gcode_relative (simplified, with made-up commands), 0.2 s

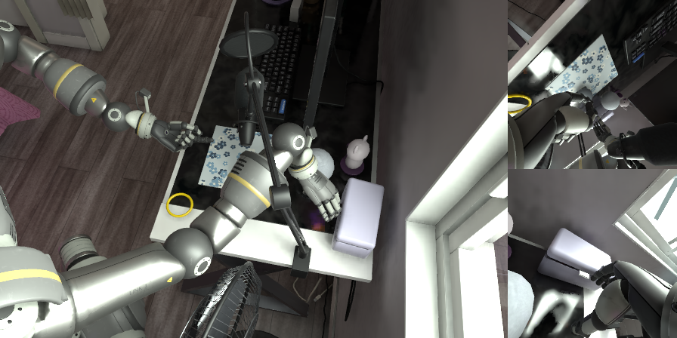R 758 -188 82, 1 -2 -100, 27 -96 2, 70, tips 12 -2 104, 18 80 105, 3 81 105, -10 81 102, -23 82 89. L 602 102 154, 66 -64 39, -26 30 92, 0, tips 28 -66 79, 24 -92 102, 4 -34 54, -8 -32 49, -19 -31 46. Camera 382 -460 957, 29 42 -86, 83 -56 0

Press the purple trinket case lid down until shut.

T1 G91 G1 X-2.6 Y3.6 Z0.0 A0.0 B0.0 C0.0 S69.8
